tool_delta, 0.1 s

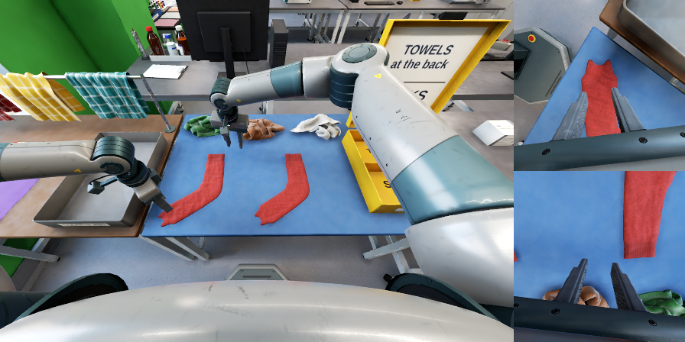R -93 535 523, 1 98 18, -98 -2 18, 44. L -326 561 257, 1 100 0, -68 1 73, 44. Base. Head 0 54. Camera 653, 0 81 58, 100 0 0

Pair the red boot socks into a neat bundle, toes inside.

R503536512498498492500 L504501508500500505500 B500500500
